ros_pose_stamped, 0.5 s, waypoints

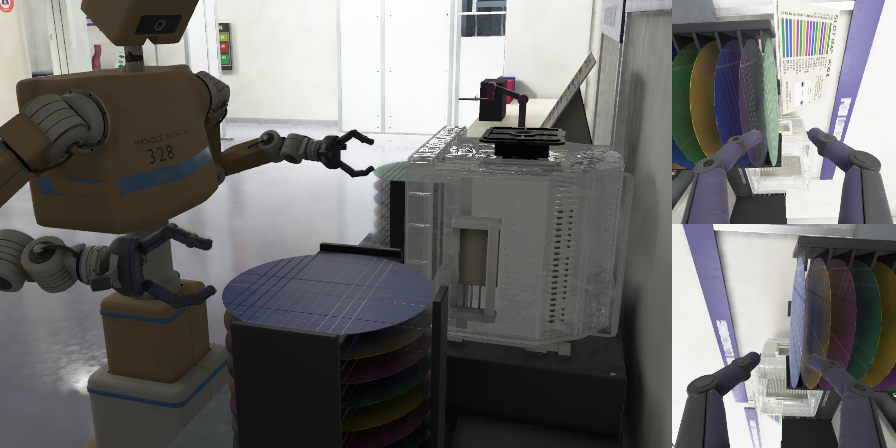R 402 -443 1114, 98 21 0, 0 0 -100, 54, tips 0 -36 146, 0 35 147. L 403 433 1114, 98 -21 0, 0 0 100, 54, tips 0 36 146, 0 -35 147. Base. Camera 885 -1255 1455, -31 91 -29, 95 32 -2
right_pose: {position: {x: 0.4023, y: -0.4426, z: 1.1143}, orientation: {x: -0.550, y: 0.445, z: -0.445, w: 0.549}}
right_gripper: {position: 0.0538}
right_thumb: {thumb_x: 0.0000, thumb_y: -0.0358, thumb_z: 0.1462}
right_index: {index_x: 0.0000, index_y: 0.0346, index_z: 0.1468}
left_pose: {position: {x: 0.4029, y: 0.4327, z: 1.1143}, orientation: {x: 0.549, y: 0.446, z: 0.445, w: 0.549}}
left_gripper: {position: 0.0542}
left_thumb: {thumb_x: 0.0000, thumb_y: 0.0361, thumb_z: 0.1465}
left_index: {index_x: 0.0000, index_y: -0.0348, index_z: 0.1469}
base: {forward: 0.0000, left: 0.0000, turn_left: 0.000}

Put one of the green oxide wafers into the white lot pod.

right_pose: {position: {x: 0.4027, y: -0.4427, z: 1.1142}, orientation: {x: -0.550, y: 0.446, z: -0.445, w: 0.549}}
right_gripper: {position: 0.0540}
right_thumb: {thumb_x: 0.0000, thumb_y: -0.0365, thumb_z: 0.1462}
right_index: {index_x: 0.0000, index_y: 0.0348, index_z: 0.1468}
left_pose: {position: {x: 0.4565, y: 0.4195, z: 1.1125}, orientation: {x: 0.549, y: 0.447, z: 0.444, w: 0.549}}
left_gripper: {position: 0.0545}
left_thumb: {thumb_x: 0.0000, thumb_y: 0.0367, thumb_z: 0.1465}
left_index: {index_x: 0.0000, index_y: -0.0349, index_z: 0.1470}
base: {forward: 0.0000, left: -0.0001, turn_left: 0.000}
